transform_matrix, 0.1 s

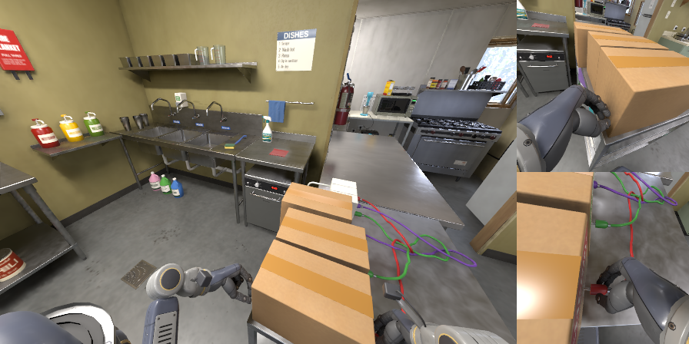R 381 -187 64, -14 43 -89, 85 -42 -33, 14, tips 13 34 123, 23 62 126, 5 64 125, -10 43 56, -22 42 51. L 356 142 83, -7 -70 -71, -99 10 0, 2, tips 15 -38 125, 23 -54 124, 6 -56 126, -10 -40 66, -21 -39 60. Base. Camera 119 30 638, 82 29 -49, 33 -94 0
right matrix: 0.514 0.846 -0.139 0.381 0.801 -0.416 0.430 -0.187 0.307 -0.333 -0.892 0.064; gripper: 0.014; thumb: 0.013 0.034 0.123; index: 0.023 0.062 0.126; middle: 0.005 0.064 0.125; ring: -0.010 0.043 0.056; little: -0.022 0.042 0.051
left matrix: -0.073 -0.995 -0.074 0.356 -0.706 0.104 -0.700 0.142 0.704 0.001 -0.710 0.083; gripper: 0.002; thumb: 0.015 -0.038 0.125; index: 0.023 -0.054 0.124; middle: 0.006 -0.056 0.126; ring: -0.010 -0.040 0.066; little: -0.021 -0.039 0.060
base: 0.000 0.000 0.000

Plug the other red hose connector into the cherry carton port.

right matrix: 0.515 0.846 -0.140 0.380 0.799 -0.415 0.435 -0.184 0.310 -0.336 -0.890 0.064; gripper: 0.000; thumb: 0.024 0.062 0.111; index: 0.020 0.043 0.118; middle: 0.005 0.047 0.117; ring: -0.011 0.043 0.056; little: -0.022 0.042 0.052
left matrix: -0.077 -0.994 -0.076 0.355 -0.704 0.109 -0.702 0.141 0.706 0.000 -0.708 0.083; gripper: 0.005; index: 0.025 -0.060 0.126
